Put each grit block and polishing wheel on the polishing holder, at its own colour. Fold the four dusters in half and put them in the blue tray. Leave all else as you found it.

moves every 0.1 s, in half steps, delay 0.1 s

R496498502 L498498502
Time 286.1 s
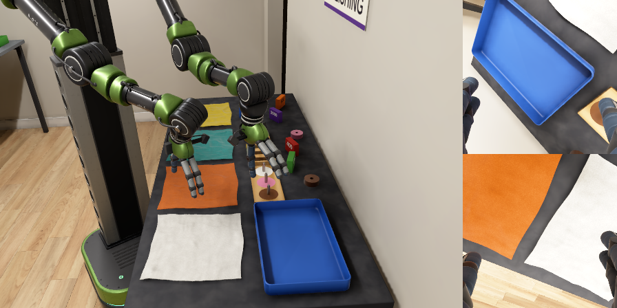C530 R460653481500600500556500417126t500425646i512574647m488574647e398572509 L518643471526588460451548573126t500575645i512426647m488426647e464580553

R496492502e504488496 L498492502
R496480502e504476496 L498480502e502478496
R496462502e504460496 L498462500e502460496
R496446502e502450498 L496444502e502448496
R496434502e504440496 L496434502e502442496
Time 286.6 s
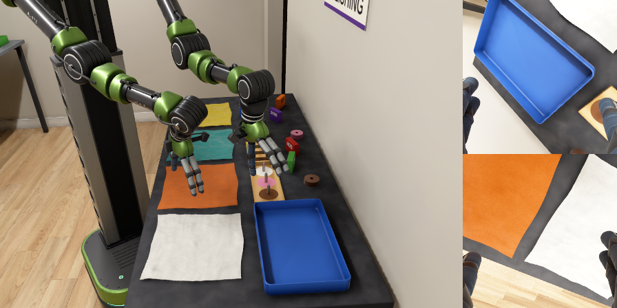C530 R460649481500600500556500417126t500425646i512574647m488574647e398568509 L518639471526588460451548573126t500575645i512426647m488426647e464575553

R496432502e506434494 L496432502e502440496
R496434502e508430495 L496436502e502436494
R496438502e506432494 L498438502e502436494
R496442502e504436496 L498442502e504436494
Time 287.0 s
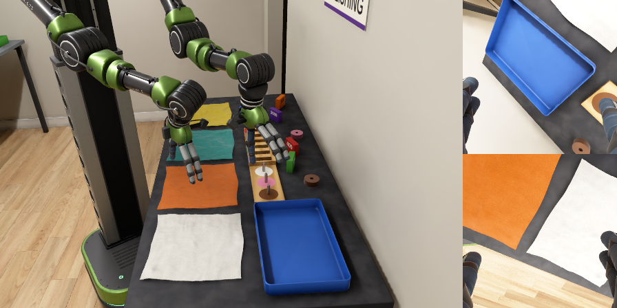C530 R460638481500600500556500417126t500425646i512574647m488574647e398558509 L518628471526588460451548573126t500575645i512426647m488426647e463566553

R496452502e504436496 L498452502e504438494
R496468502e506450494 Le504454494
L496486502
hold
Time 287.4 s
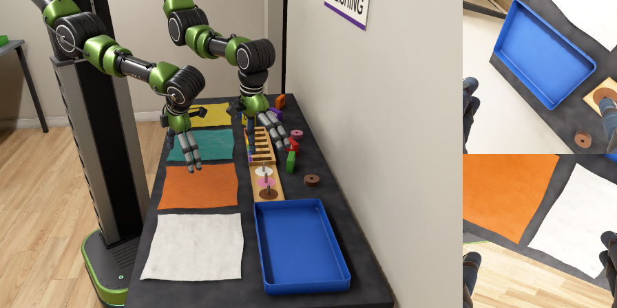C530 R460631481500600500556500417126t500425646i512574647m488574647e398551509 L518621472526588460451548573126t500575645i512426647m488426647e464558553

R496498502 L498496500
hold
hold
hold
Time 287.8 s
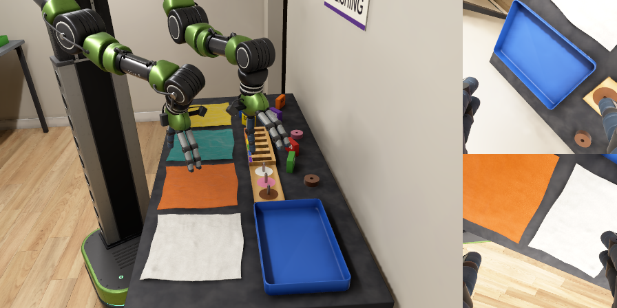C530 R460631481500600500556500417126t500425646i512574647m488574647e398551509 L518621471526588460451548573126t500575645i512426647m488426647e464558553

R485504491498502498500t500506500i500494500m500494500 L479510509500494502500t500493500i500507500m500507500
R470512478498504498500t500512500i500488500m500488500 L461524517500490504500t500488500i500512500m500512500
R451524462496506496500 L436544529500482506500t500488500i500512500m500512500
R437530451496508496500t500511499i500490499m500490499 L421556538499476508500t500489500i500511500m500511500
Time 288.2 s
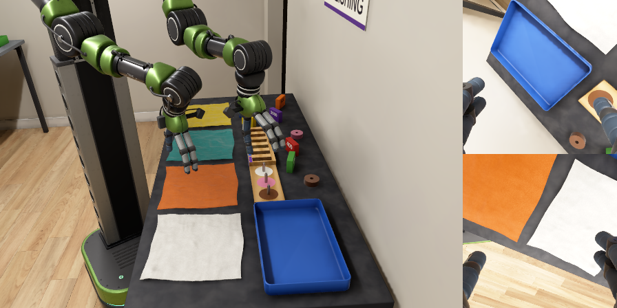C530 R457633478501600499554499416111t500435646i512563647m488563647e395553508 L514625474527588461447547570111t500565646i512437647m488437647e461562556

R426536448494510496500t500511500i500489500m500489500 L408562547501474510500t500489500i500511500m500511500
R420536446494510496500t500511500i500489500m500489500 L404562553501472512500t500489500i500511500m500511500
R417536450492510495500t500512500i500488500m500488500 L405560559503472512500t500489500i500511500m500511500
R415534454492510495500t500511500i500489500m500489500 L405556563503472512500t500489500i500511500m500511500
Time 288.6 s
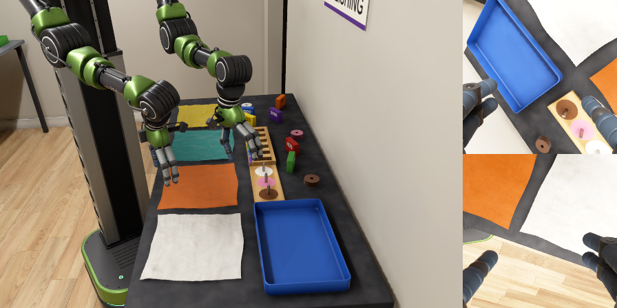C530 R444640469503600496549495413087t500448646i512551647m488551647e385561507 L499635482527590466433543561086t500552646i512449647m488449647e452570565

R413534458492510495500t500511500i500489500m500489500 L407552567505474512500t500489500i500511500m500511500
R411532461492512495500t500512500i500488500m500488500 L409548572505474512500t500489500i500511500m500511500
R408530465492512495500t500512500i500488500m500488500 L408544574507476513500t500489500i500512500m500512500
R406528469492512497500t500507499i500494499m500494499 L410540578507476513500t500497500i500503500m500503500
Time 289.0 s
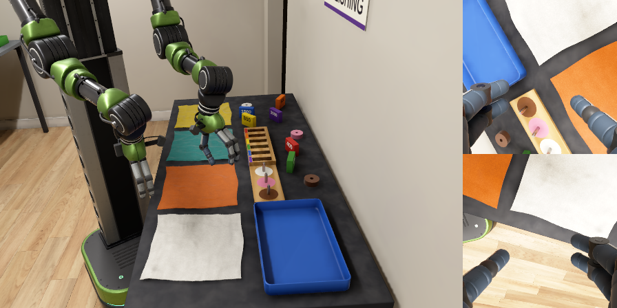C530 R430645462506599492543490410060t500461646i512538647m488538647e373568509 L483644493525593473422536551061t500540646i512461647m488461647e443577576

R404526473492510497500t500502500i500498500m500498500 L410534580507476513500t500486497i500511498m500511498
R403524477494510498500t500507499i500495499m500495499 L412530582509476513500t500497499i500502499m500502499
R401520483492510497500t500516496i500487498m500487498 L414526586511474513500t500487497i500511498m500511498
R401518487492512497500t500504500i500497500m500497500 L413524588511476513500t500503501i500499501m500499501
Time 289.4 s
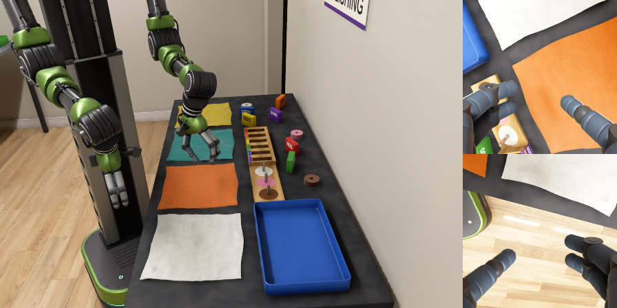C530 R414650458507599488538486408045t500470645i512531646m488531646e362574513 L469649507522596481413528541046t500531644i512468646m488468646e436581588

R400516493492512499500t500496501i500502501m500502501 L415520590511476513500
R400514497492512499500 L417516590511478513500
R408512501492510499500 L426510585511480511500
R419508504494510500500i500501500m500501500 L436506576511482511500
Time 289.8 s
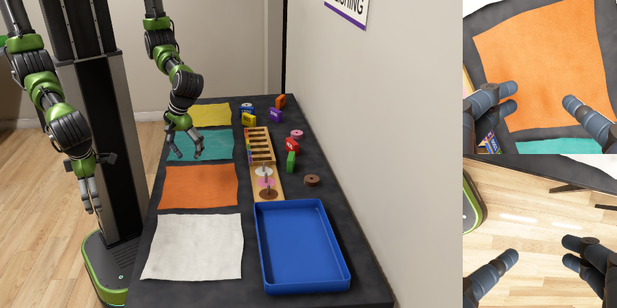C530 R399652456507598483532482407048t500467645i512532647m488532647e355578519 L456652520518598489407520532049t500534645i512468647m488468647e431583598

R437504505494508500500 L451502561509486509500
R454502505 L465502546508490507500
R472502504 L478500528
hold
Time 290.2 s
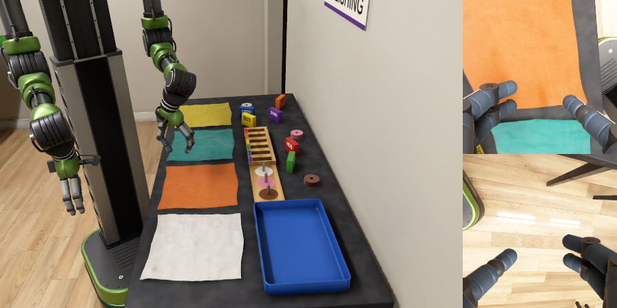C530 R389653457507598480528479406050t500466646i512533647m488533647e347580525 L448653530514599496404515525050t500534645i512467647m488467647e427583608

hold
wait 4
R500496504
hold
hold
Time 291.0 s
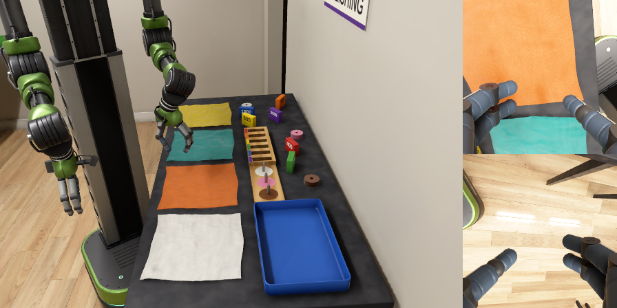C530 R388653457506598480528479406050t500466646i512533647m488533647e347580526 L448653531514599496404514525050t500534645i512467647m488467647e427583609

hold
hold
B501501505
B504502513
B507504523
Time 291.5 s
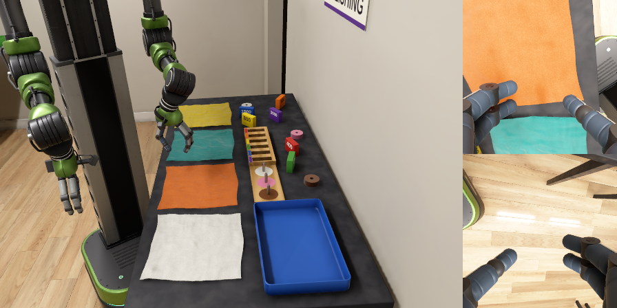C530 R390653457507598480529479407050t500466646i512533647m488533647e349581525 L448653532514599496404514524050t500534645i512467647m488467647e427583609

L502500502 B510506533
R502500500 B512507542
B514509550
B516510557
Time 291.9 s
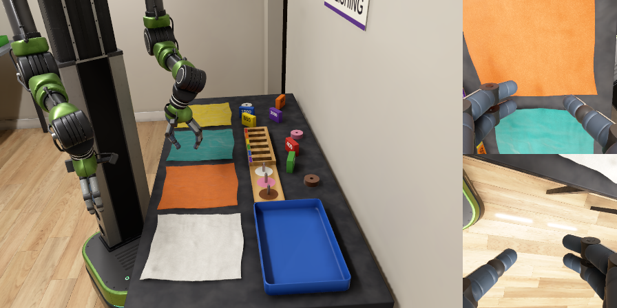C530 R408653458509598481539479410050t500466646i512533647m488533647e362580520 L459653538514599498402514514050t500534645i512467647m488467647e430583614

B518512564
B519513570
B520514575
B521514578
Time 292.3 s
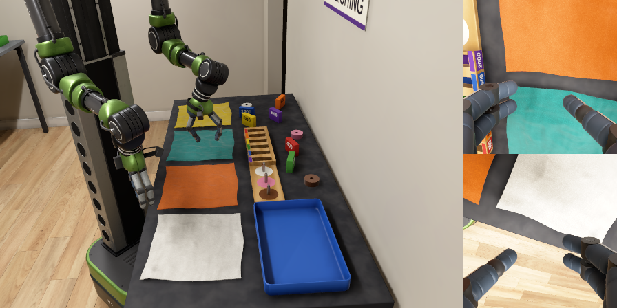C530 R442653464512598483555479419050t500466646i512533647m488533647e386581517 L476653553514599501401514495050t500534645i512467647m488467647e433583622

B523515581
B523515582
B523515583
B522515582
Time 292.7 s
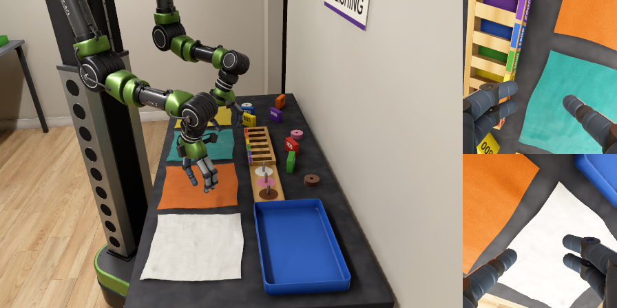C530 R482653481516598487573479435050t500466646i512533647m488533647e415581519 L494653575513599504405514471050t500534645i512467647m488467647e435583632

B522515580
B521514576
B520513571
B518512566
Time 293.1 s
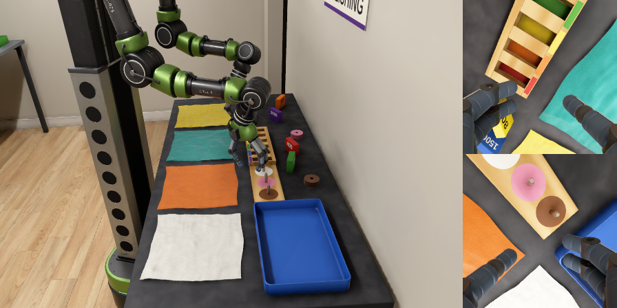C530 R515653506518598490586479454050t500466646i512533647m488533647e440581527 L505653601512599507415514450050t500534645i512467647m488467647e435583642

B516511560
B515510553
B513508544
B510506536
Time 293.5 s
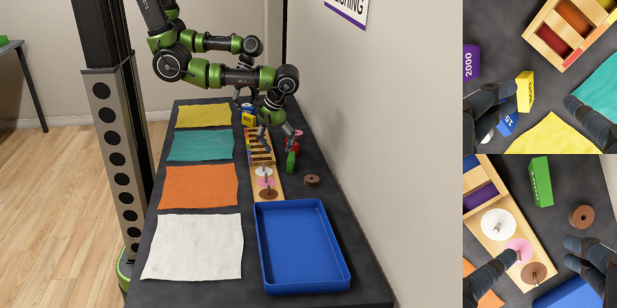C530 R535653529520598494593479469050t500466646i512533647m488533647e457581536 L509653621511599509425514436050t500534645i512467647m488467647e433583649

B507504527
B505503517
B502501507
hold
